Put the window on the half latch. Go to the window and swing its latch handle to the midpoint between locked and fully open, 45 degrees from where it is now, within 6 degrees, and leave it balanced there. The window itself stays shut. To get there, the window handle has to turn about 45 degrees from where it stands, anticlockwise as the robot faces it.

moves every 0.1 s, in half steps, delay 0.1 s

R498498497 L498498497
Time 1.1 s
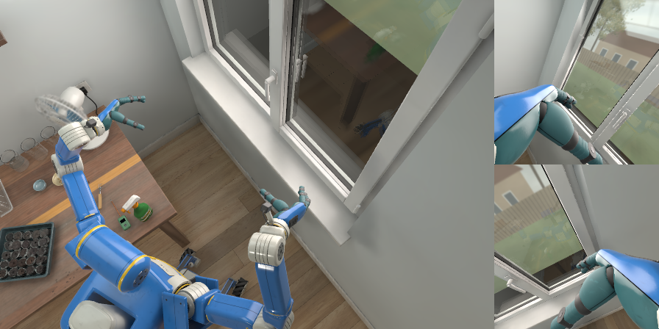C565 R511737337473549583594530513096t515488623i521606624m504606625e501778252 L395745414591540509511497401096t515512623i521394624m504394625e307795392

B502496495
B507486482
R503498498 L503496498 B514472466
B520460451
B524451440
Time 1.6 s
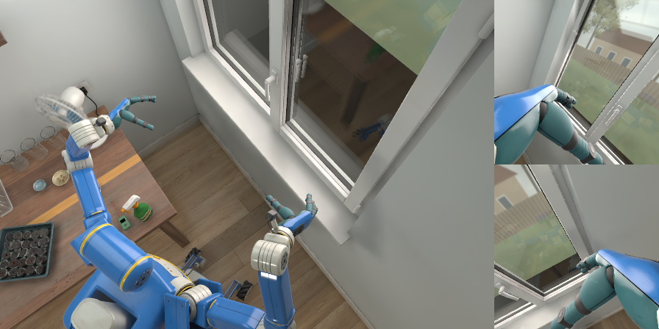C565 R519735329480549585596529506096t515488623i521606624m504606625e506778245 L408745414592538502504497400096t515512623i521394624m504394625e320795396

B526446434
B525446435
B523452440
B519462450
B514473463
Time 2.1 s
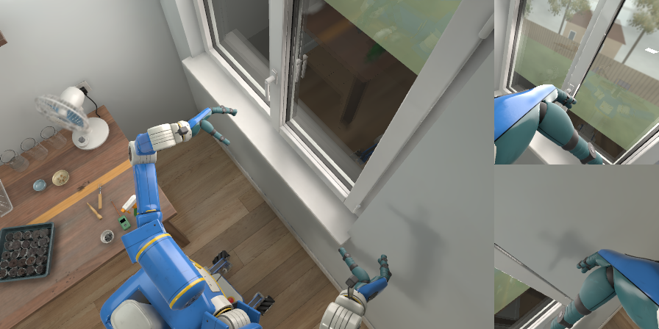C565 R564738287498548588594531484096t515488623i521606624m504606625e525778213 L475745395589541481481497402096t515512623i521394624m504394625e378795401

B507487482
hold
hold
hold
hold
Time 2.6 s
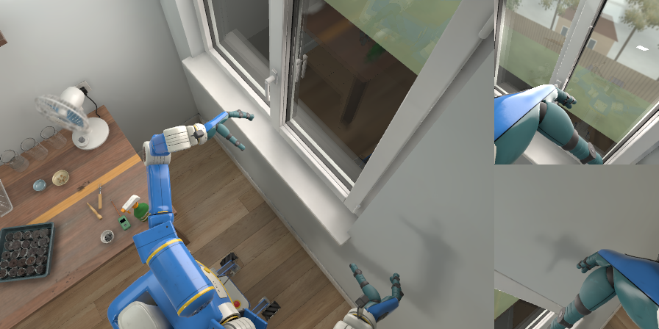C565 R565736281503549587593530480096t515488623i521606624m504606625e528777204 L483745393589539477476497403096t515512623i521394624m504394625e393796401

hold
hold
hold
hold
hold
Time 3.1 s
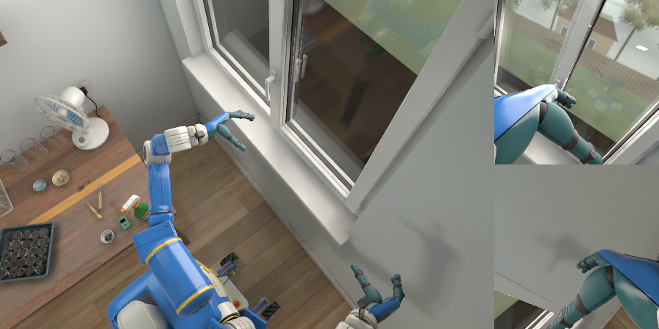C565 R567737279503549587593531480096t515488623i521606624m504606625e528778203 L485745392589540477476497403096t515512623i521394624m504394625e394795401

hold
L492506513500496500500t500492501i500507501m500508500
L491516526499490503500t500489501i500512501m500512500
L485532546499482506500t500487501i500514501m500512500
L480544564498476508500t500488500i500511500m500512500
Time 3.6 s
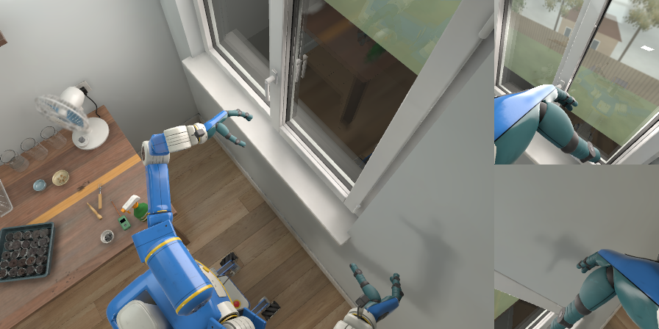C565 R567737280503549587593530480096t515488623i521606624m504606625e528778203 L483748396589541481481497402084t515503624i521404626m504403625e392796401

L478554575499472510500t500488500i500511500m500512500
L478556579501470512500t500488500i500511500m500512500
L483558583499470513500t500488500i500511500m500512500
L488558583498470511500t500495500i500502500m500501500
L494558581499468510500t501483498i500510499m500505499
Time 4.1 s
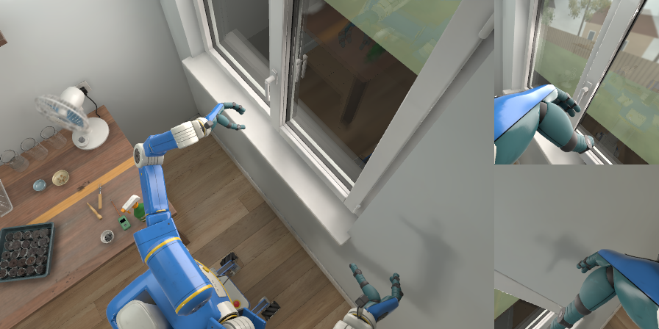C565 R566737280503549587593530480096t515488623i521606624m504606625e528778203 L478763418587549504507495400049t515485625i521422626m504421625e384801401

R499498498 L501556581499468510500t500498500i500503500m500503500
L508556581499470510500t501489498i500511498m500507499
L517556580499470510500t499505500i500498500m500502500
L530554578499470510500
L544548574499470510500t499506501e569506509
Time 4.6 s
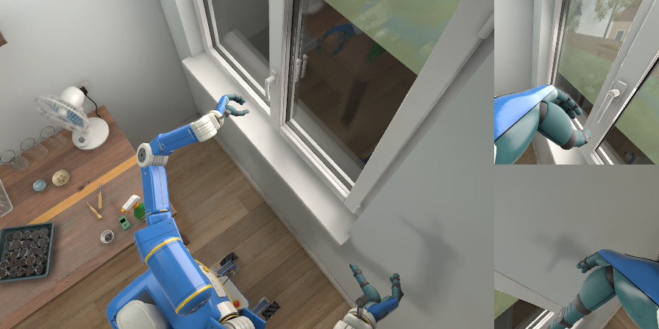C565 R567737280503549587593530480096t515488623i521606624m504606625e528778203 L480779440578557526535496406036t516478624i521428625m504426625e387804403

L559542567499470510500e585500506
L562536557499470510500e594496500
L559528545501476509500
L548518533502482506500
L533510521
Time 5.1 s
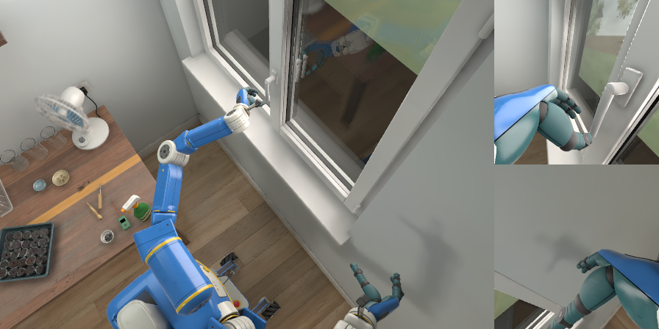C565 R567737280503549587593530480096t515488623i521606624m504606625e528778203 L495790457564564543557499418042t515482624i521424625m504425625e407805403

L518504512500496500500
L504502507
hold
hold
hold
hold
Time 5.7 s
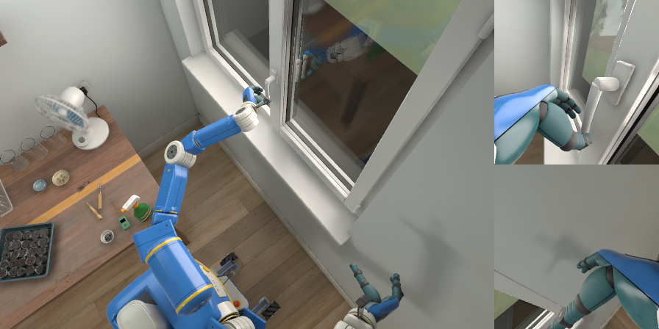C565 R567737280503549587593530480096t515488623i521606624m504606625e528778203 L499792460562564545559500419042t515482624i521424625m504425625e415805402

hold
L496496498
L496494498
L496494498
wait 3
L500498500t500494500i500505500m500504500
L503500501
